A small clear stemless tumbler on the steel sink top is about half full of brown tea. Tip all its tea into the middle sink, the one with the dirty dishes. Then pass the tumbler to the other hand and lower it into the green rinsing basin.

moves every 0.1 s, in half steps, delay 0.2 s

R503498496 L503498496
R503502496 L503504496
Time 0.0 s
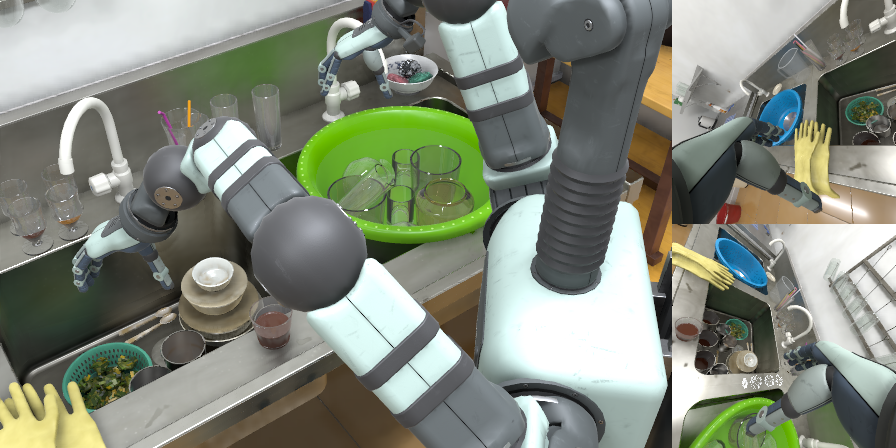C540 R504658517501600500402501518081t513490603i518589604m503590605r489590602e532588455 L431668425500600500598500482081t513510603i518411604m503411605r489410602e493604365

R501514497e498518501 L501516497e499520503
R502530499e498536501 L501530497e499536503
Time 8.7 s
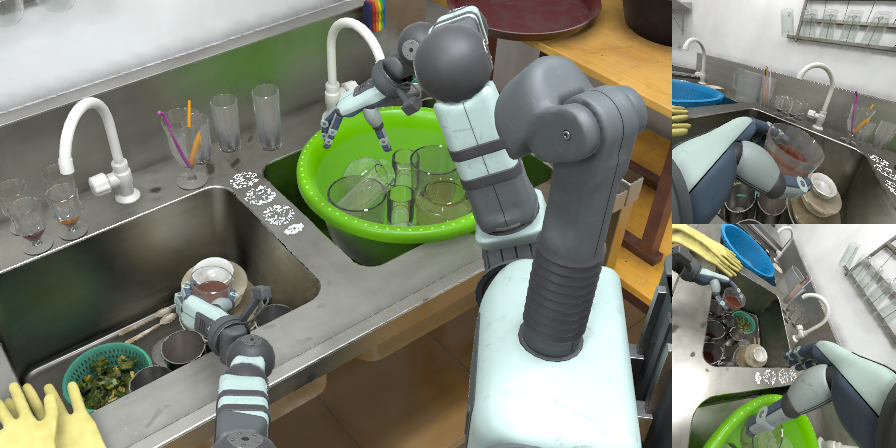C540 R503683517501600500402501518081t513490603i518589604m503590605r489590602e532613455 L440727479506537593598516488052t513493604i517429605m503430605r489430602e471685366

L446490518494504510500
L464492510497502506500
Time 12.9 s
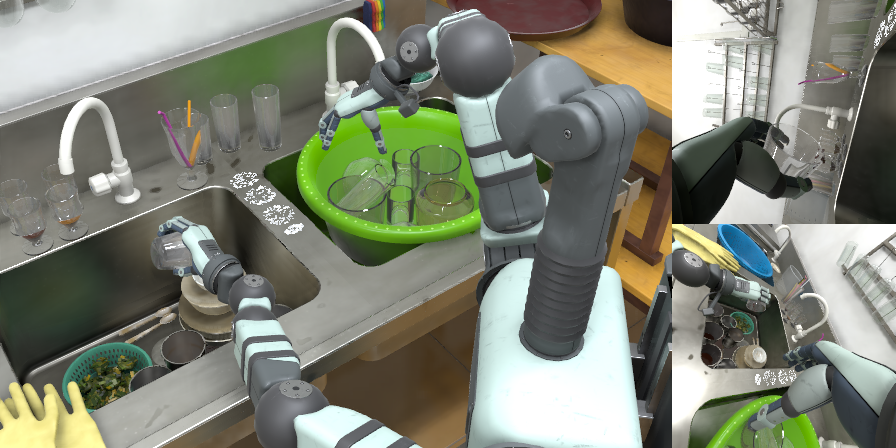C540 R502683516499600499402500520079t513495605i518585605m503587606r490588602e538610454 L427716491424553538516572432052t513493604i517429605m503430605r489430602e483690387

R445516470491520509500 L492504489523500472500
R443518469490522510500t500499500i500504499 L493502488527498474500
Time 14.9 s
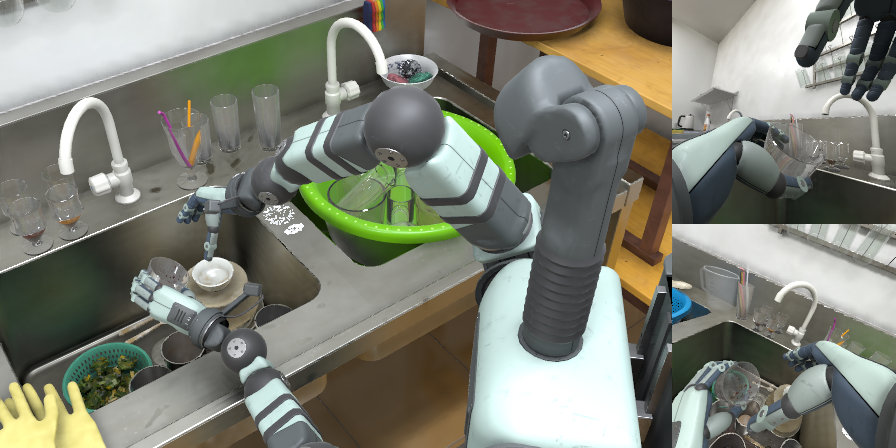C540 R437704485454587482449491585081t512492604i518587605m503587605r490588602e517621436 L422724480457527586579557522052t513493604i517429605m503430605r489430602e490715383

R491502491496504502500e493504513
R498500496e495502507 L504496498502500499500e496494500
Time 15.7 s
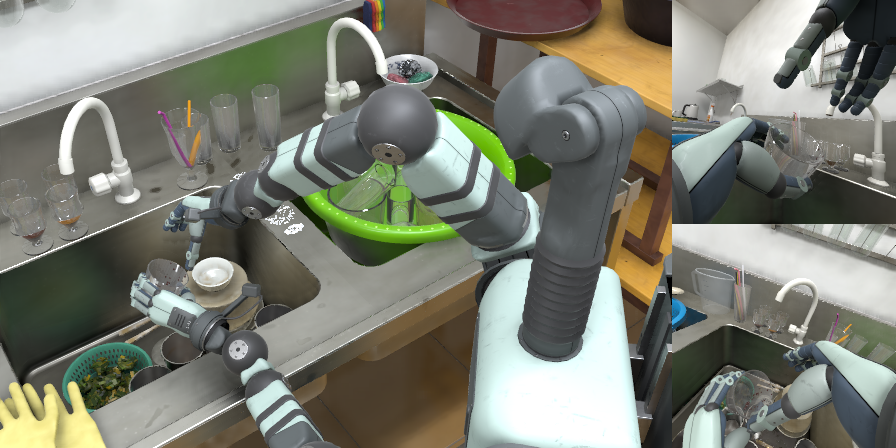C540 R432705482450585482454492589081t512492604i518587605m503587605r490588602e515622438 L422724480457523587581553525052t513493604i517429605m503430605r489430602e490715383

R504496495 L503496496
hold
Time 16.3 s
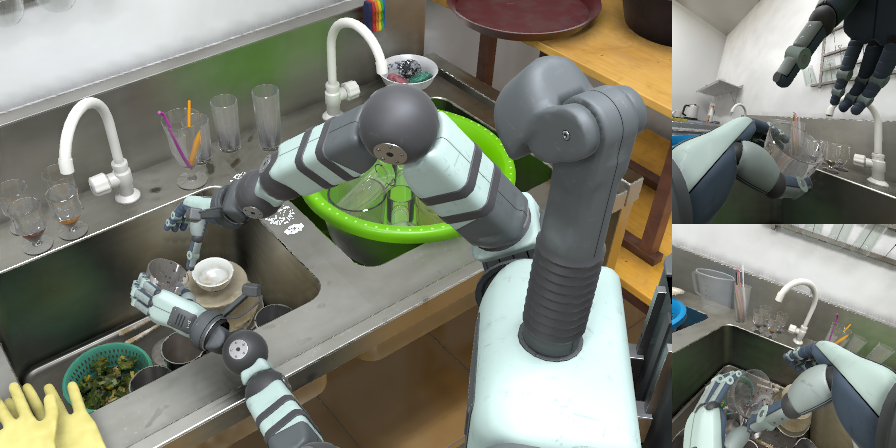C540 R433705482450585482454492589081t512492604i518587605m503587605r490588602e516622438 L422724479457523587581553525052t513493604i517429605m503430605r489430602e490715383

R488522495e483512523
R483530493e474520519
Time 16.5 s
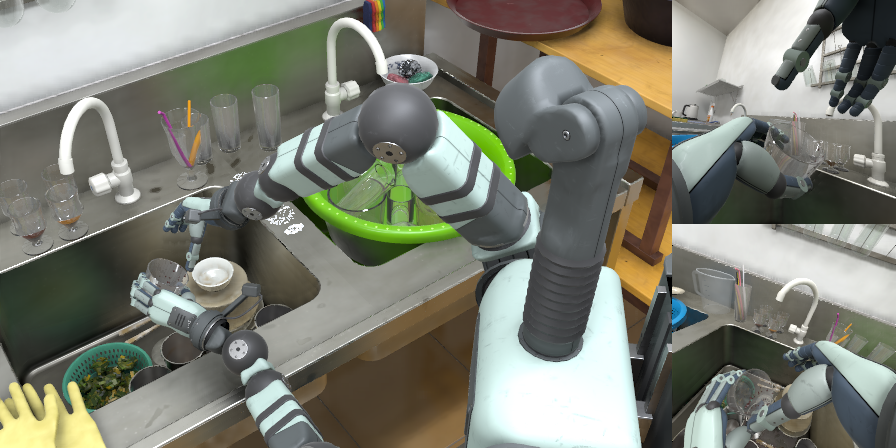C540 R432706482450585482454492588081t512492604i518587605m503587605r490588602e515622439 L422724479457523587581553525052t513493604i517429605m503430605r489430602e490715383

R480534493e470522521
R479534491e470524525
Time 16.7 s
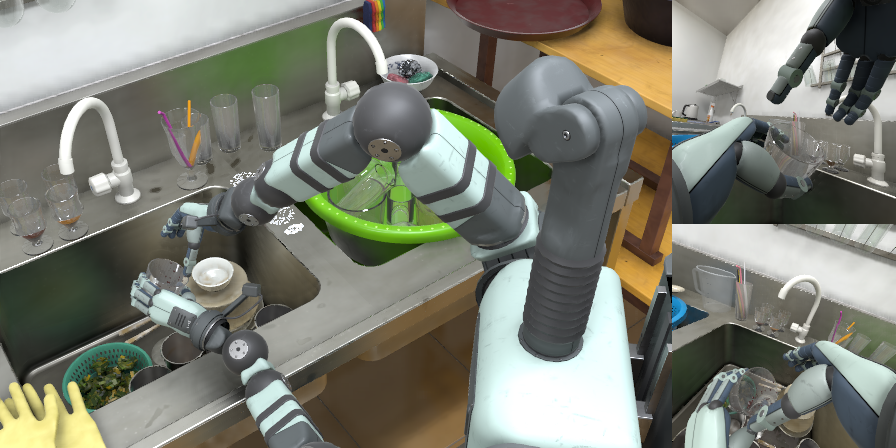C540 R431709482450585482454492588081t512492604i518587605m503587605r490588602e514623441 L422724480457524587581553525052t513493604i517429605m503430605r489430602e490715383

R482530492e473524517
R487526493e476524506
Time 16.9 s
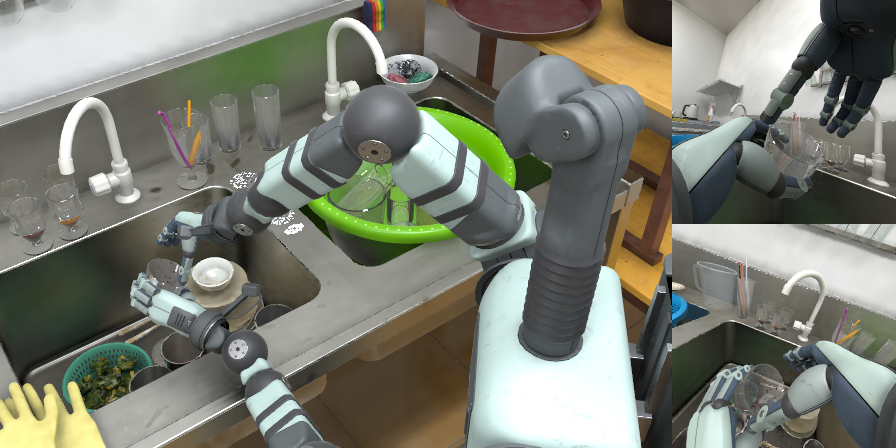C540 R428713481451585482454492589081t512492604i518587605m503587605r490588602e511625443 L422724479457524587581553525052t513493604i517429605m503430605r489430602e490715383

R489518492e480520501
R492512493t500504501i500498501m500499500r500499500e485516501
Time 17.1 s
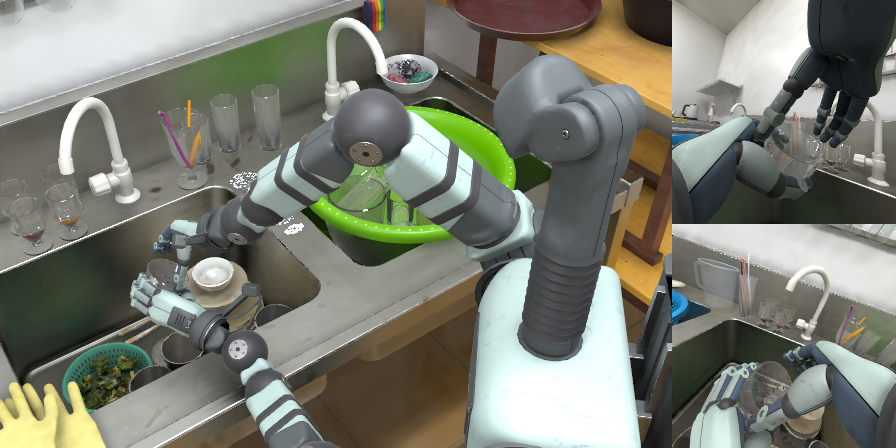C540 R426717480451585482454492589081t512492604i518587605m503587605r490588602e508627445 L422724480457524587581553525052t513493604i517429605m503430605r489430602e490715383

R498506496t500507501i500495501m500496500r500495500e490510503 L503496496
R501502497e494506501
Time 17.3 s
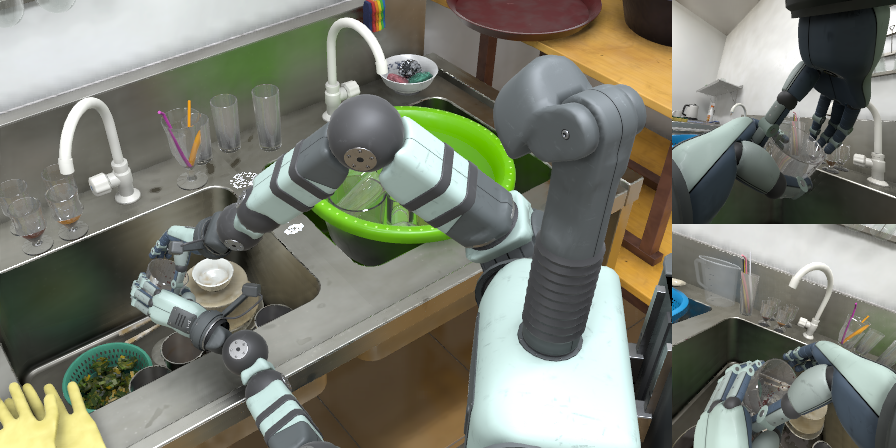C540 R425719480451585482454492589081t512492604i518587605m503587605r490588602e506629445 L422724480457524587581553525052t513493604i517429605m503430605r489430602e490715383

Rt500504500i500496500m500496500r500495500e496506500
Rt500498500i500497500m500496500r500495500
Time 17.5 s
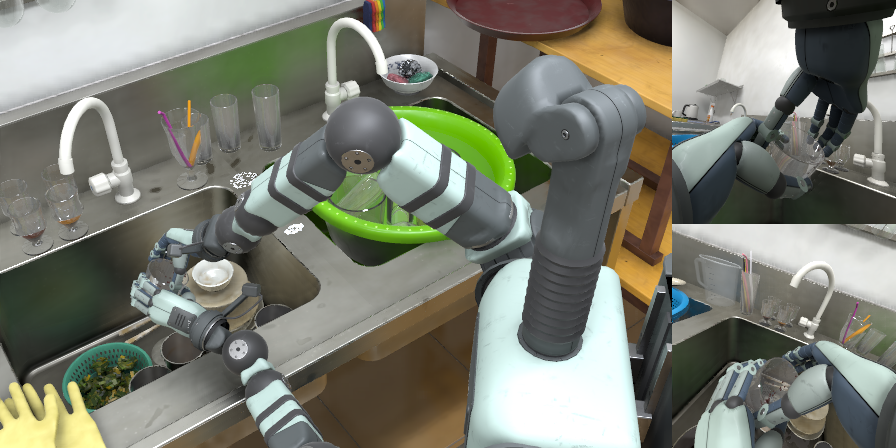C540 R424719480450585482454492589075t513496605i518583606m503585605r490585602e506630445 L422724479457524587581553525052t513493604i517429605m503430605r489430602e490715383

Ri500497500m500495500r500495500
Ri500497500m500495500r500495500
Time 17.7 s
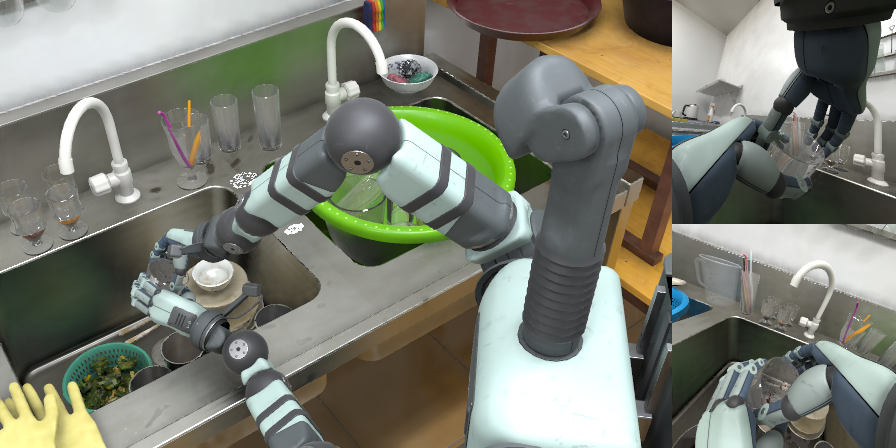C540 R424720480450585482454492589071t513498605i518581606m503583605r490582602e505630445 L422724480457524587581553525052t513493604i517429605m503430605r489430602e490715383

Rt500499500m500495500r500495500
Ri500497500m500495500r500495500
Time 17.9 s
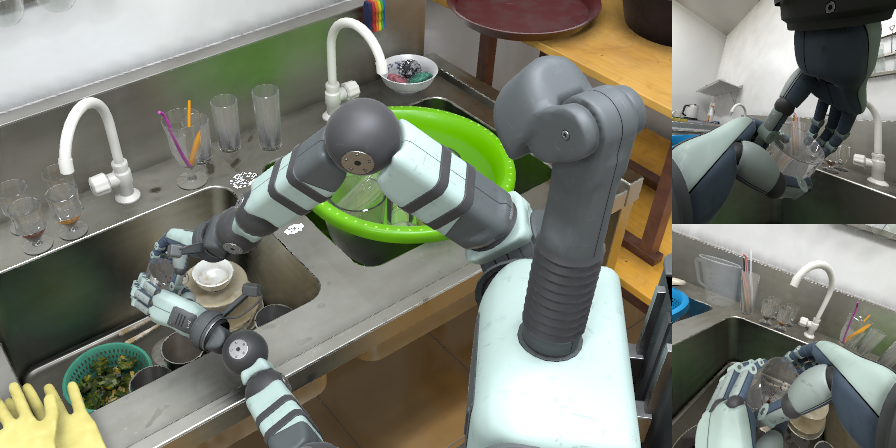C540 R424720480450585482454492589071t513495605i518579606m503579605r490579602e506630445 L422724480457524587581553525052t513493604i517429605m503430605r489430602e490715383

Rt500499500m500495500r500495500
Ri500498500m500500499r500495500
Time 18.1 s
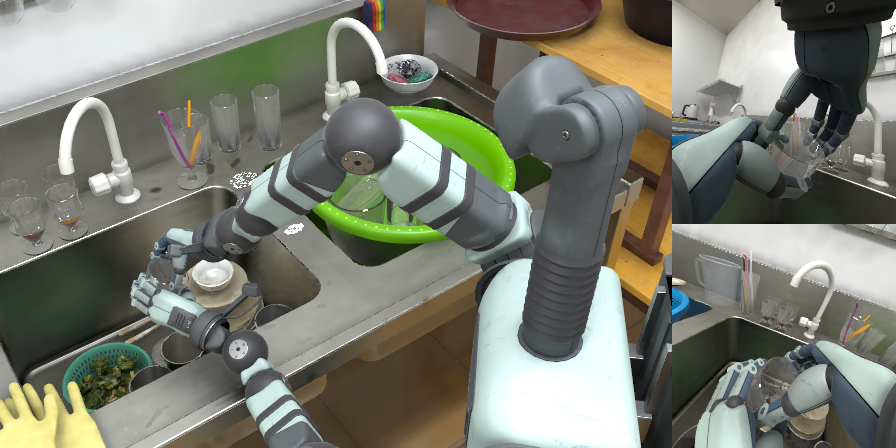C540 R424720480450585482454492589070t512495605i517578606m503577605r490576602e506630445 L422724480457524587581553525052t513493604i517429605m503430605r489430602e490715383

Rt500499500i500497500m500501500r500495500
Rr500495500
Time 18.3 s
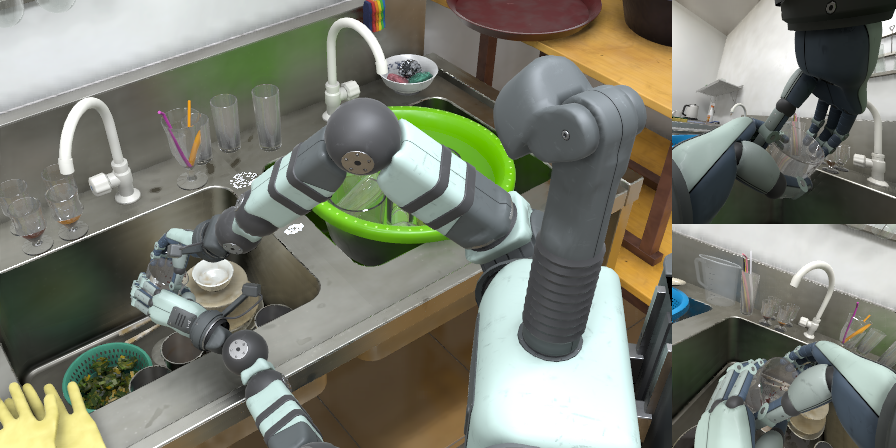C540 R424719480450585482454492589069t512494605i517576606m503575606r490573602e506630445 L422724479457523587581553525052t513493604i517429605m503430605r489430602e490715383

Rr500498500
Ri500497500r500501500
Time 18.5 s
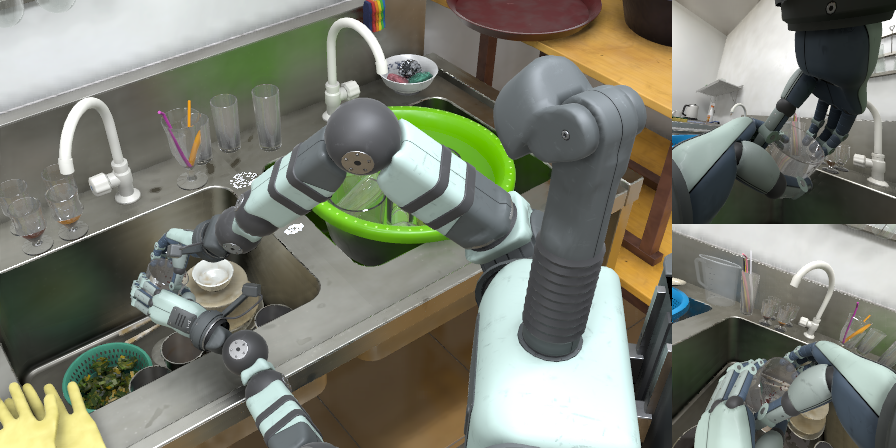C540 R424720480450585482454492589070t512493604i517575606m503576605r490570602e506630445 L422724479457523587581553525052t513493604i517429605m503430605r489430602e490715383

Rr500501500
Rt500502501i500502500r500501500
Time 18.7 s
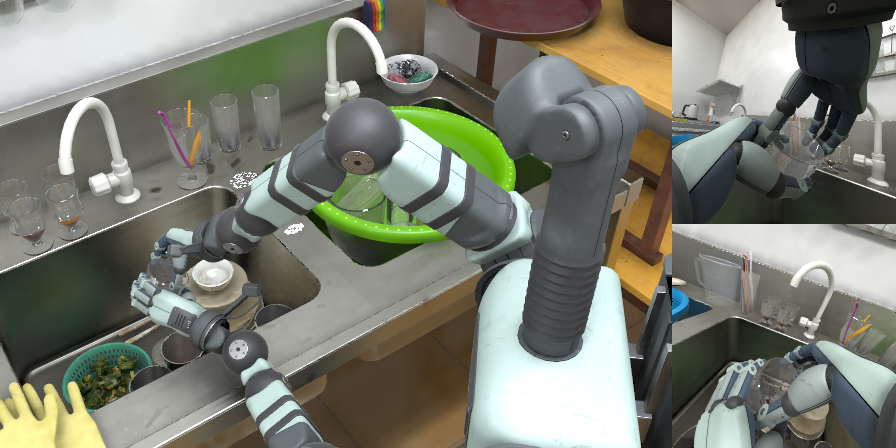C540 R424720480450585482454492589070t512493604i517574606m503577605r490570602e506630445 L422724479457523587581553525052t513493604i517429605m503430605r489430602e490715383

Rt500507502i500499500m500498500
Rt500513503i500495500m500496500r500499500
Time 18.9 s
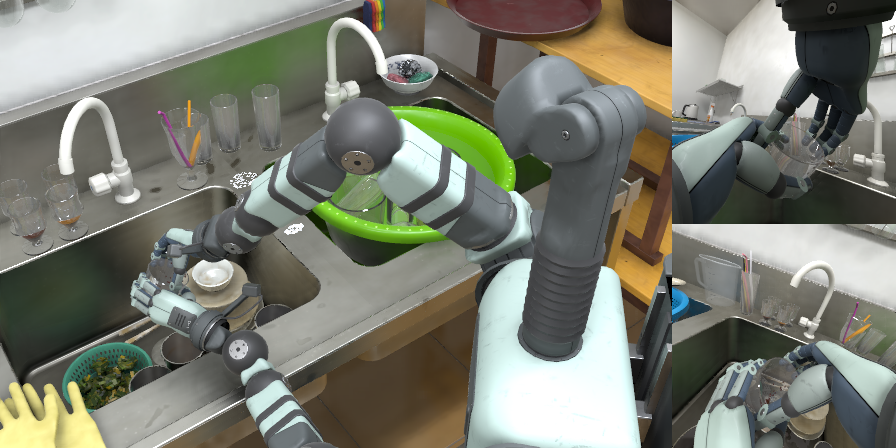C540 R424720480450585482454492589069t512493604i517573606m503577605r490570602e506630445 L422724479457523587581553525052t513493604i517429605m503430605r489430602e490715383

Rt500515503i500493500r500498500
Ri500493500m500496500
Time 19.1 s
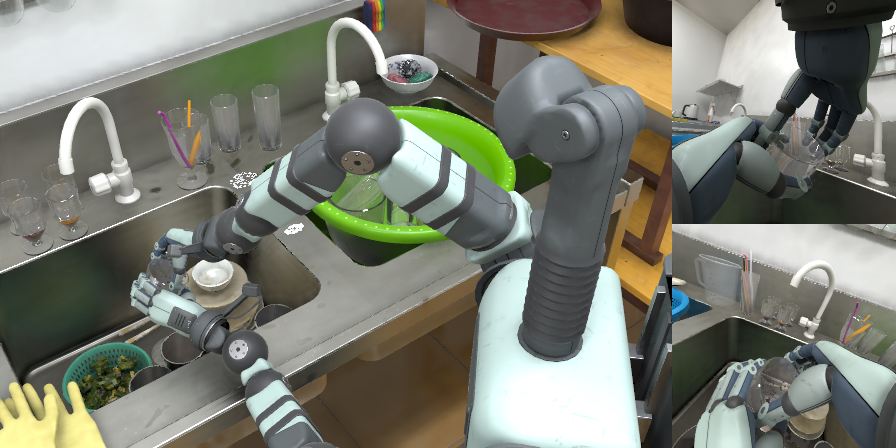C540 R424720480450585482454492589067t512496605i518574606m503576606r490571602e506630445 L422724479457524587581553525052t513493604i517429605m503430605r489430602e490715383

Rt501513502
Rm500495499
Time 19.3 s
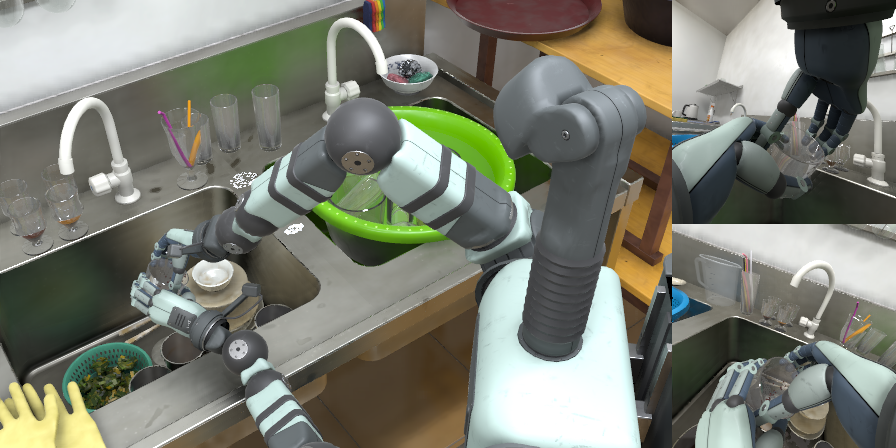C540 R424720480451585482454492589066t512497605i518574606m503576606r489571602e506630445 L422724480457524587581553525052t513493604i517429605m503430605r489430602e490715383

Rt500512502
Lt500482498i500511499m500506499r500502500
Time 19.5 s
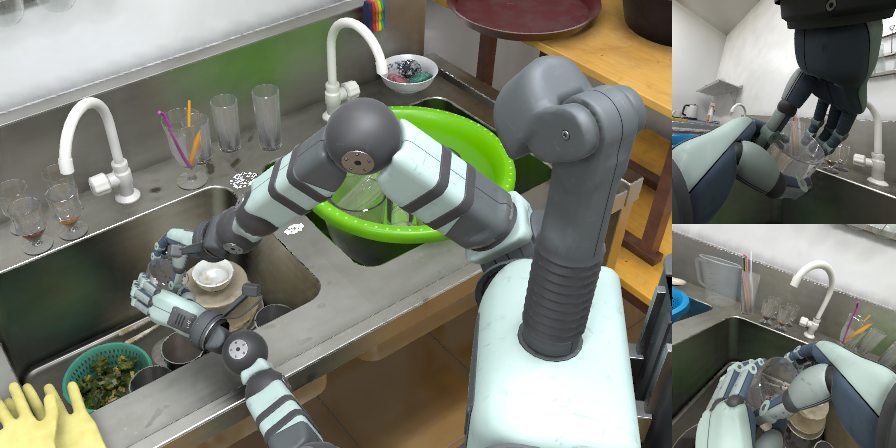C540 R424720480451585482454492588065t513498606i518574606m503576606r489571602e506630445 L422724480457524587581553525052t513493604i517429605m503430605r489430602e490715383

Lt500494500i500504500m500502500r500501500
Lt500501500i500499500m500499500r500499500
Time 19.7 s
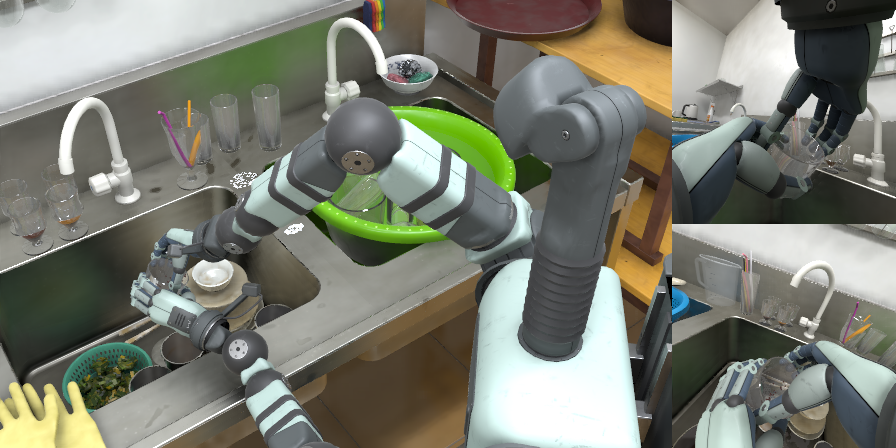C540 R424720480450585482454492588065t512497605i518574606m503576605r489571602e506630445 L422724480457524587581553525052t513493604i517429605m503430605r489430602e490715383

hold
Li500499500m500499500r500499500
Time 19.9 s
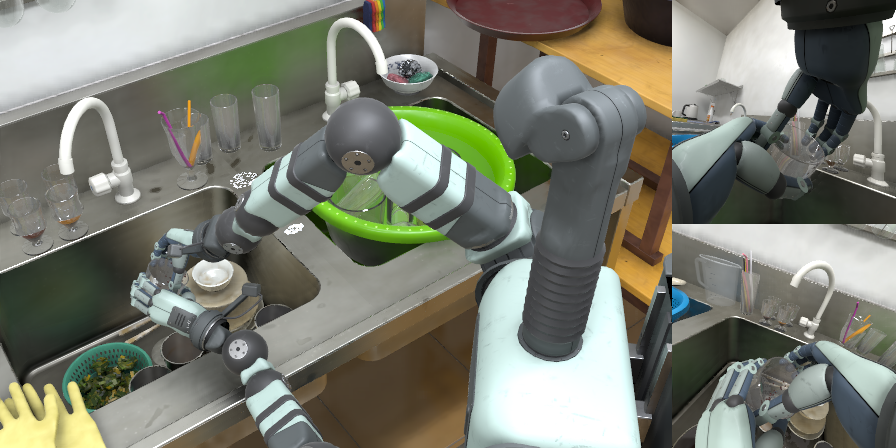C540 R424720480450585482454492588065t512497605i518574606m503576605r489571602e506630445 L422724480457524587581553525053t513494604i517428605m503429606r489429602e490715383

Lt501500500i500499500m500499500r500499500
Lt500502500i500497500m500497500r500497500
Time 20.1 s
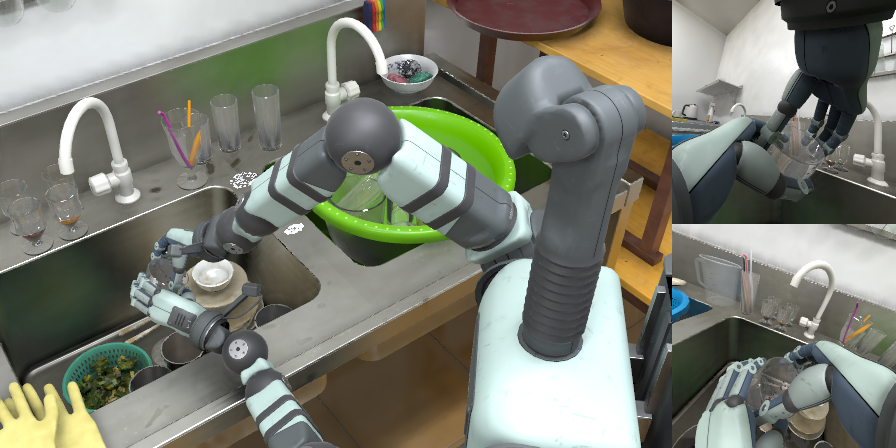C540 R424720480450585482454492589065t512497605i518574606m503576605r489571602e506630445 L422724480457524587581553525056t513496604i517427605m503428606r489429602e490715383

Lt500506500i500493500m500493500r500493500
Lt500510500i500491500m500491500r500490500
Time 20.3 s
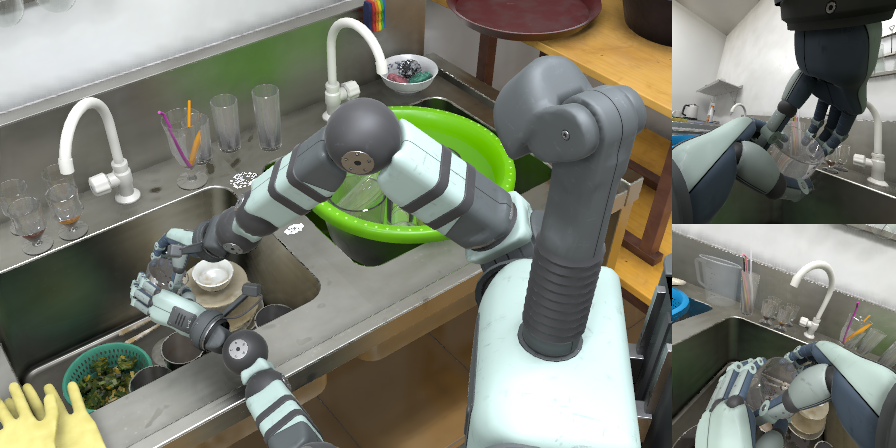C540 R424720480450585482454492589065t512497605i518574606m503576605r489571602e506630445 L422724480457524587581553525057t513496604i517426605m503428606r489428602e490715383

Lt500510500m500489500r500490500
Lt500509499i500493500m500489500r500491500
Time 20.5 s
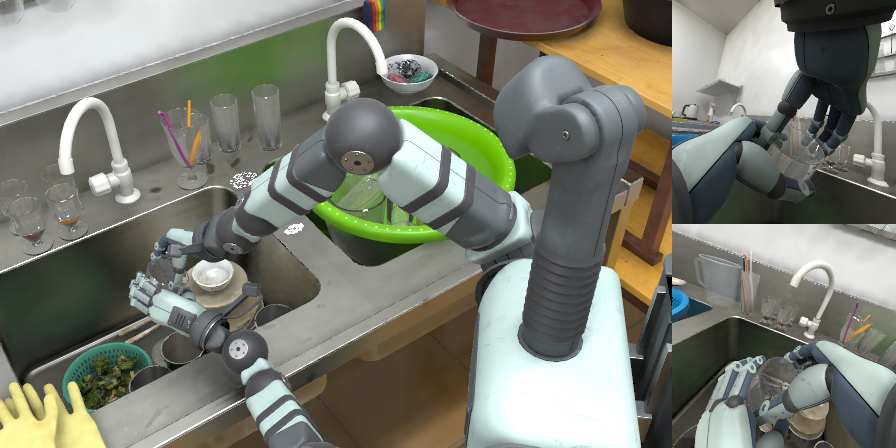C540 R424720480450585482454492589065t512497605i518574606m503576605r489571602e505630445 L422724480457523587581553525065t513499604i517422605m503423606r489424603e490715383

Li500494499r500493500
Lr500494500
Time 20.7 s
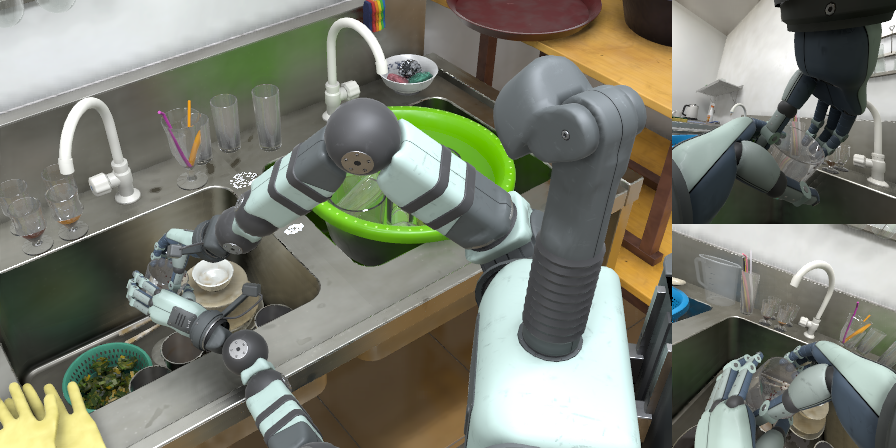C540 R424720480450585482454492589065t512497605i518574606m503576605r489571602e505630445 L422724480457523587581553525078t513507604i517417605m503416606r489417603e490715383

hold
Li500499500
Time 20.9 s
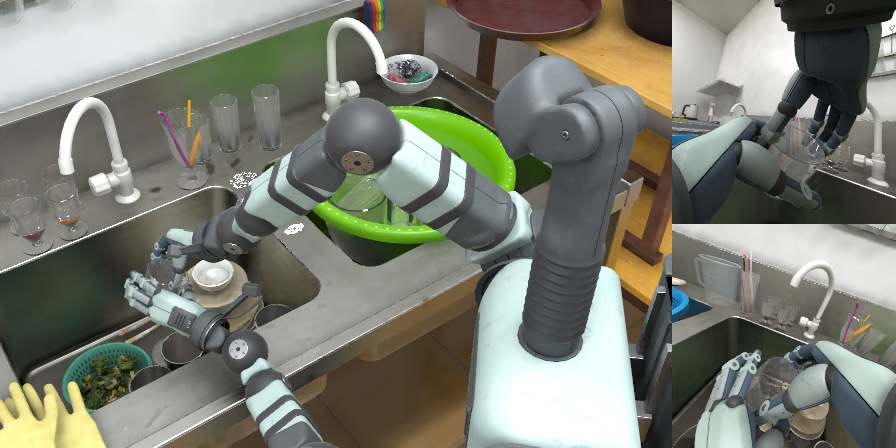C540 R424720480451585482454492589065t512497605i518574606m503576605r489571602e505630445 L422724479457524587581553525081t513510603i517412605m503411606r489412603e490715383

hold
hold
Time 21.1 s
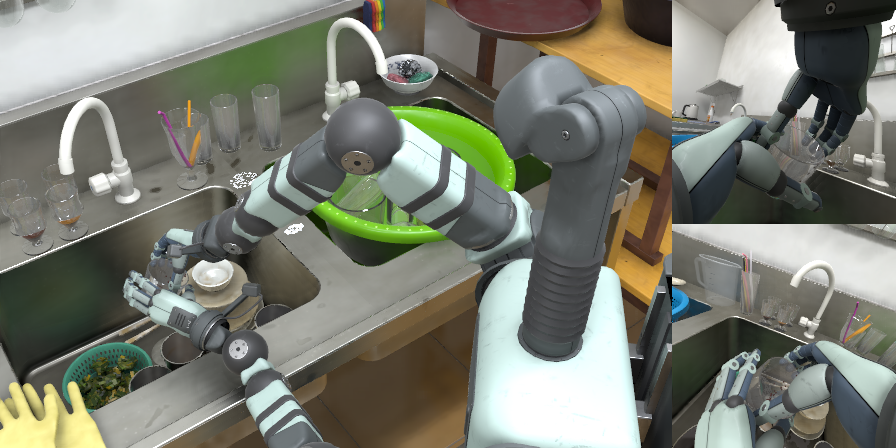C540 R424720480450585482454492589065t512497605i518574606m503576605r489571602e505630445 L422724479457524587581553525081t513510603i517411604m503411606r489410603e490715383

hold
hold
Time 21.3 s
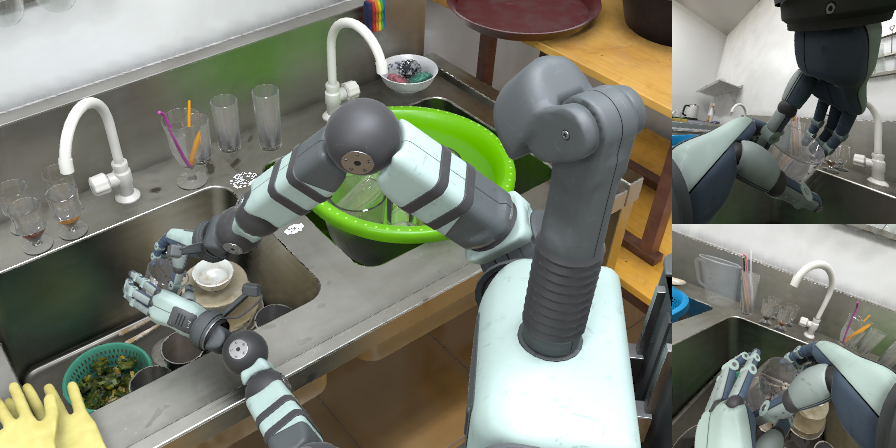C540 R424720480450585482454492589065t512497605i518574606m503576605r489571602e505630445 L422724479457524587581553525081t513510603i517411604m503411606r489410603e490715383

hold
hold
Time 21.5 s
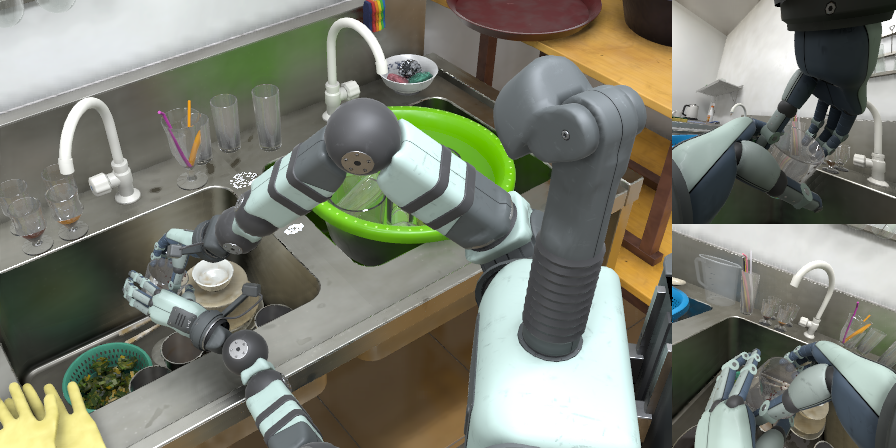C540 R424720480450585482454492589065t512497605i518574606m503576605r489571602e505630445 L422724479457524587581553525081t513510603i517411604m503411606r489410603e490715383

hold
Rt501511502m500496500
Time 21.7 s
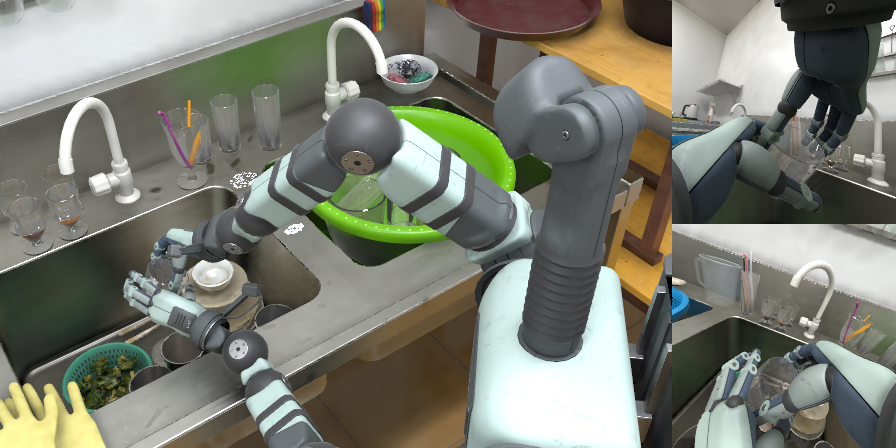C540 R424720480450585482454492589065t512497605i518574606m503576605r489571602e505630445 L422724480457524587581553525081t513510603i517411604m503411606r489410603e490715383

hold
L503498496
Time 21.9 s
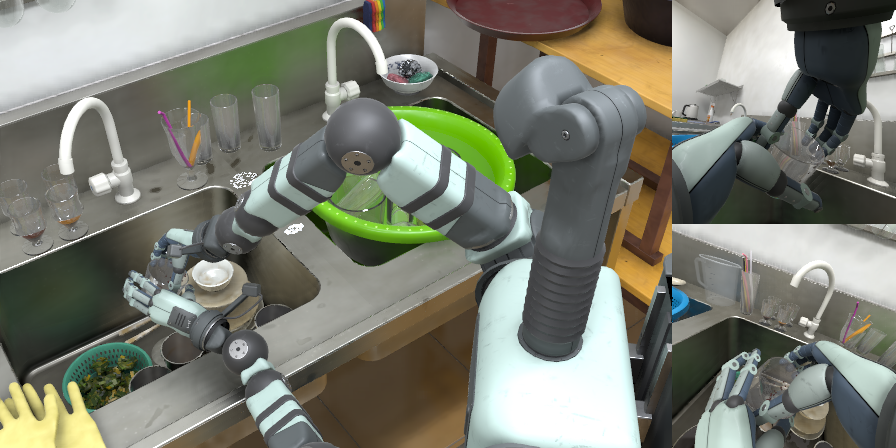C540 R424720480450585482454492589065t512497605i518574606m503576605r489571602e505630445 L422724480457524587581553525081t513510603i517411604m503411606r489410603e490715383

R502496499 L505496488
R501496502 L508496477
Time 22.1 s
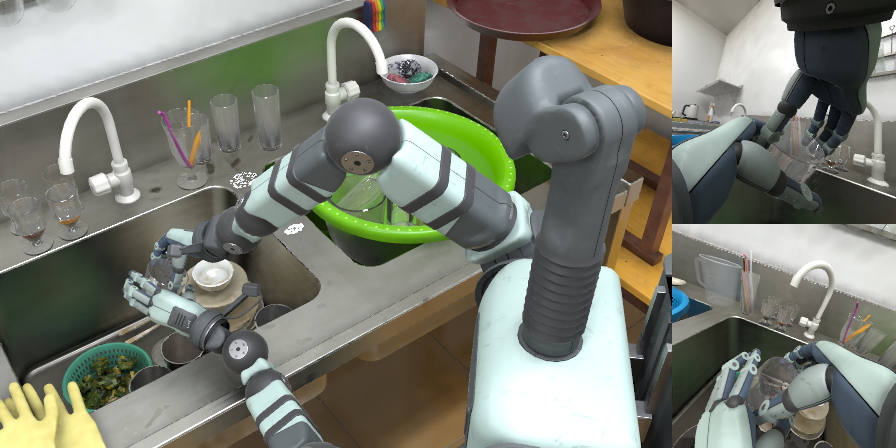C540 R424720480450585482454492589066t513497605i518574606m503576605r489571602e505630445 L422724480457524587581553525081t513510603i517411604m503411606r489410603e490715383

R499494512 L514494463
R501492522 L521492450
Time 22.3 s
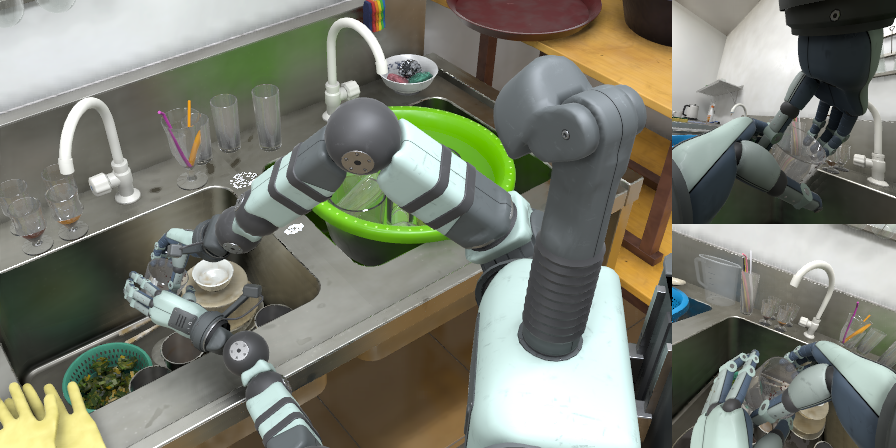C540 R424719480450585482454492589065t513497605i518574606m503576605r489571602e506630445 L423723478457524587581553525081t513510603i517411604m503411606r489410603e489716382

R506488537503498501500t499511502 L529486439
R517486548504496498500 L532478433
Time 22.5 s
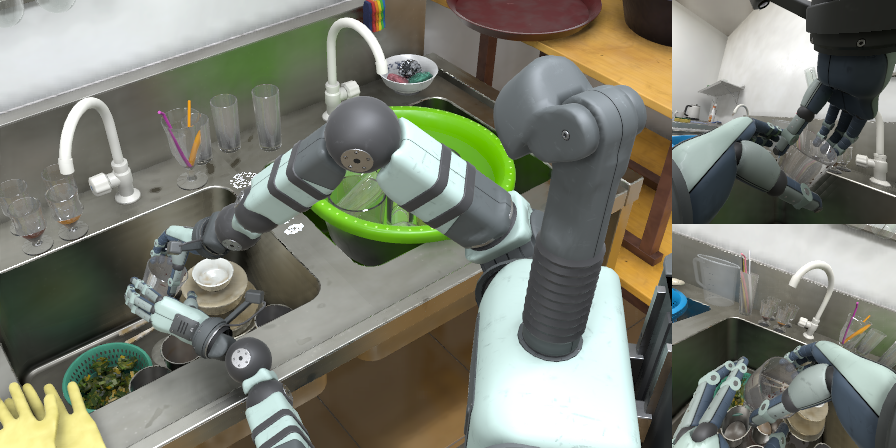C540 R424719482450585482454492589065t513497605i518574606m503576605r489571602e505630446 L424723474457524587581553525081t513510603i517411604m503411606r489410603e486717377

R536484554505490497500 L533472435e475502427
R555486552505486497500 L534468441e480500438
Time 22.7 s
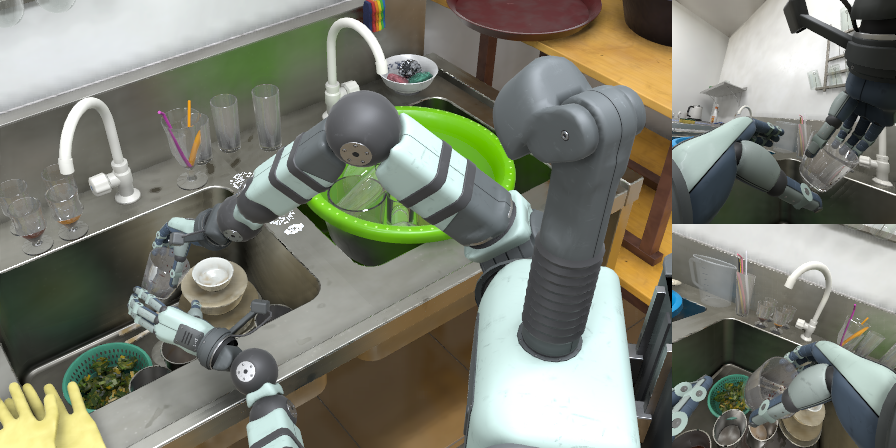C540 R425718487451585482453491588066t513497605i518574606m503576605r489571602e506630449 L427721467457524587581553525081t513510603i517411604m503411606r489410603e482718368

R577492550508482494500 L528470455e487496455
R591494547510478493500 L521476471
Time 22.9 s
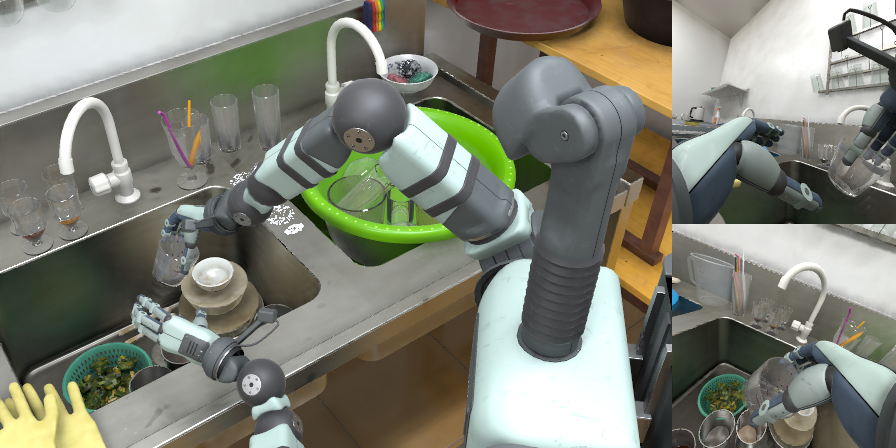C540 R429717493453586482449490586066t513497605i518574606m503576605r489571602e508628453 L431718460457524587581553525081t513510603i517411604m503411606r489410603e479718360

R596496544510476493500 L514486483
R596498544510476490500 L507496492
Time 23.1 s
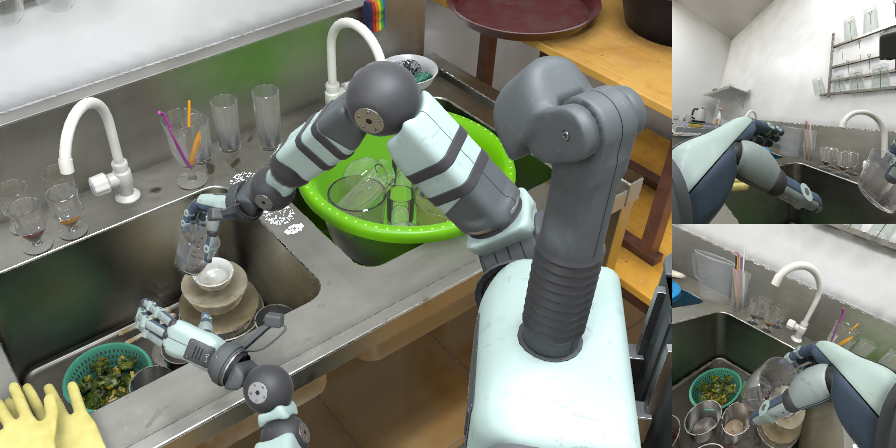C540 R438716499457588482443489581065t513497605i518574606m503576605r489571602e512625458 L433715455457524587581553525081t513510603i517411604m503411606r489410603e478718355

R596496544510474490500
R596496544511474492500
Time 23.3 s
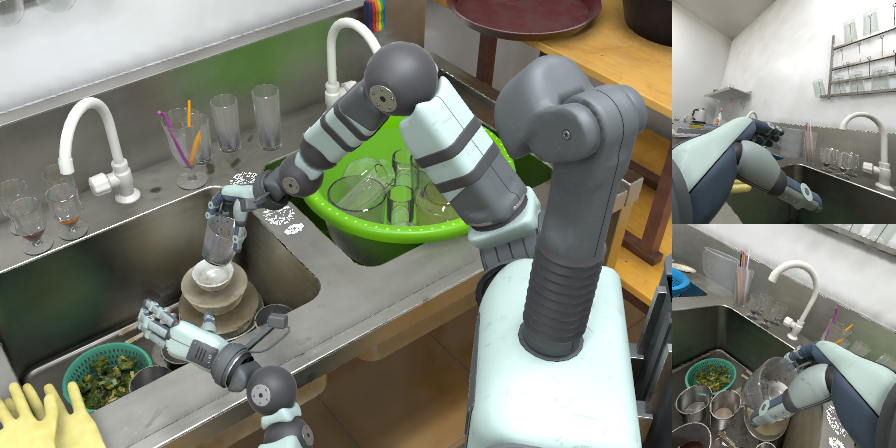C540 R449716504461590481435488575065t513497605i518574606m503576605r489571602e518622464 L434714454457523587581553525081t513510603i517411604m503411606r489410603e477717353

R596496544511476492500
R597496541511476492500e544498535
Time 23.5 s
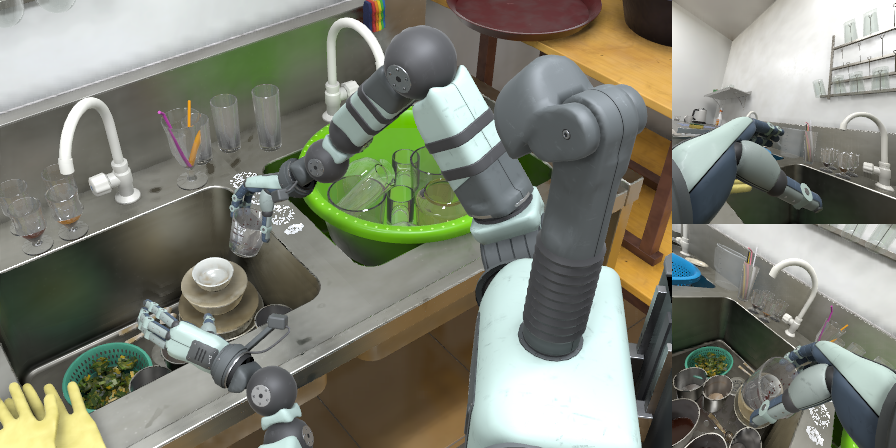C540 R460716509466592481428488568065t513497605i518574606m503576605r489571602e524620470 L434714454457523587581553525081t513510603i517411604m503411606r489410603e477717353

R597496541511474492500e519504522 L501498497
R596496544511474492500e498510517
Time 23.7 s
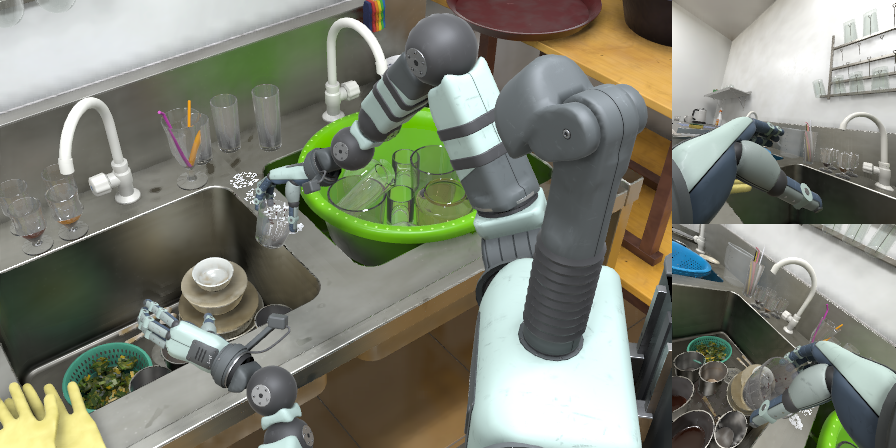C540 R471716514471594482422487561065t513497605i518574606m503576605r489571602e531619476 L434714454457523587581553525081t513510603i517411604m503411606r489410603e477717353

R596496544511476492500e503512526
R596496544511476492500e511514533
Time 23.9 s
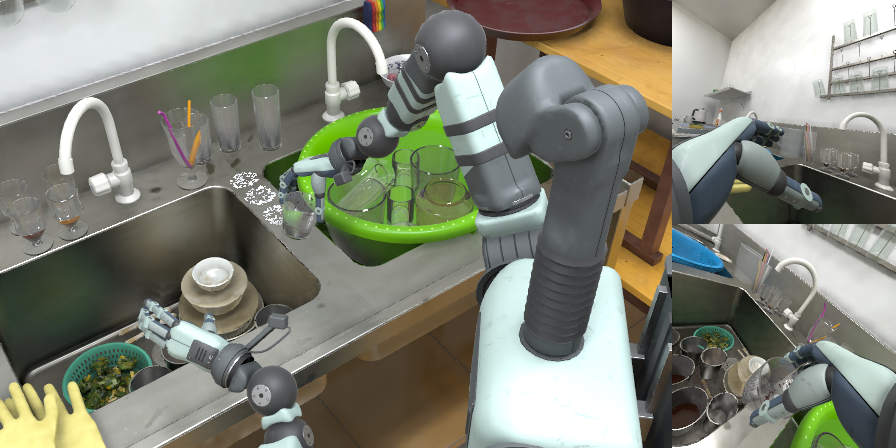C540 R482716519476596484416487553065t513497605i518574606m503576605r489571602e534619479 L434714454457523587581553525081t513510603i517411604m503411606r489410603e477717353

R598496543510476490500e515518537
R598498543510476490500e523518540
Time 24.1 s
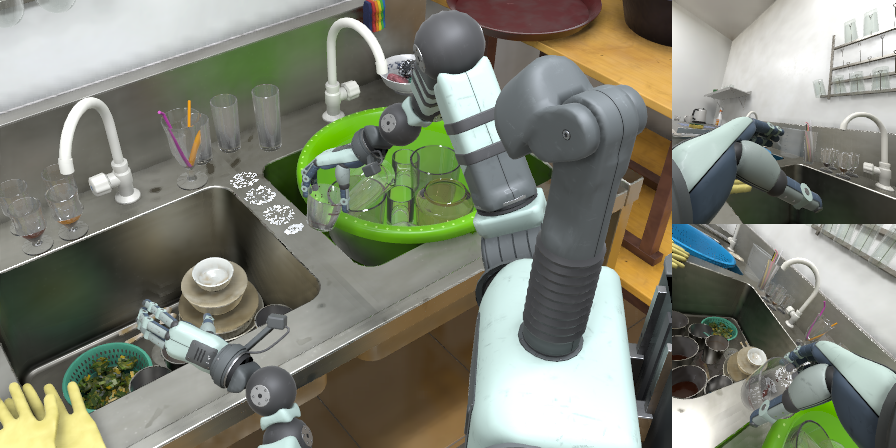C540 R492716524480597486411488544065t513497605i518574606m503576605r489571602e534621481 L434714454457523587581553525081t513510603i517411604m503411606r489410603e477717353

R596498544511476492500e529520541
R596496544511476492500e536520542
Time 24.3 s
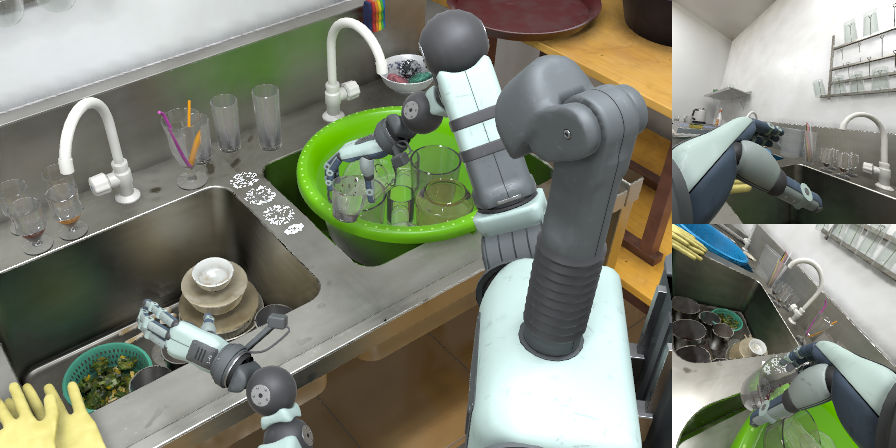C540 R503716529485598488407490535065t513497605i518574606m503576605r489571602e536622485 L434714454457523587581553525081t513510603i517411604m503411606r489410603e477717353

R597496541511476492500
R594498540511478492500t499510501i499492500
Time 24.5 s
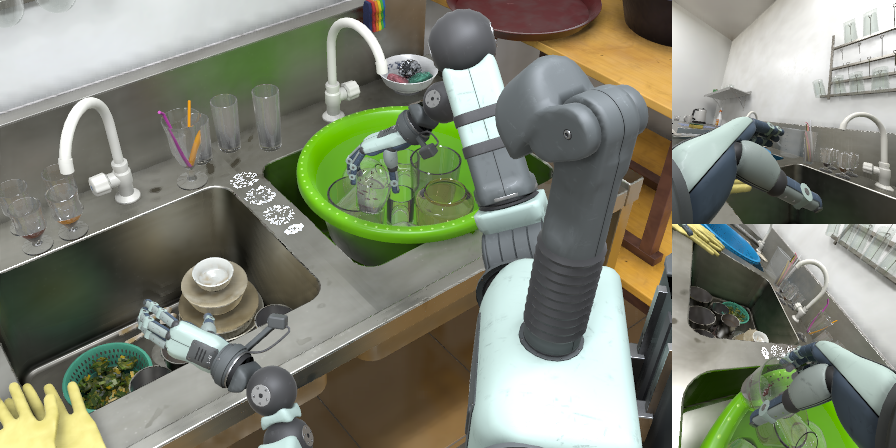C540 R514716535490599491404492526065t513497605i518574606m503576605r489571602e540624490 L434714454457523587581553525081t513510603i517411604m503411606r489410603e477717353

R586506538510480493500
R577514534508482494500
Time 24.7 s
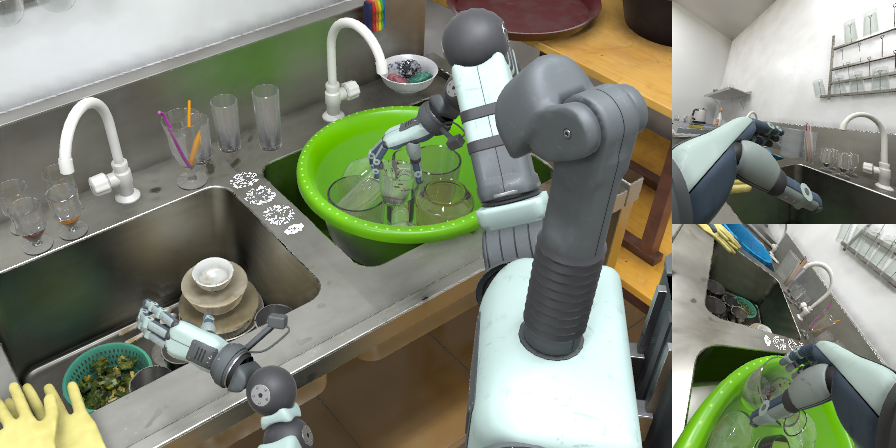C540 R525715540493600494402494516065t513497605i518574606m503576605r489571602e545626494 L434714454457523587581553525081t513510603i517411604m503411606r489410603e477717353

R556526524506486494500t499510501i500492500m500495500r501497500
R535536515504492495500
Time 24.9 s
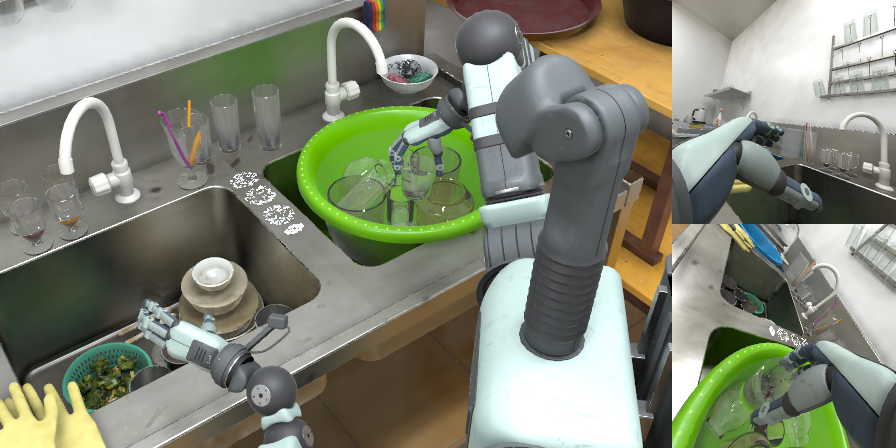C540 R534717544496600497400497509063t512498605i517573606m503575605r489570602e550629498 L434714454457523587581553525081t513510603i517411604m503411606r489410603e477717353

R519538506503496496500
R506532499
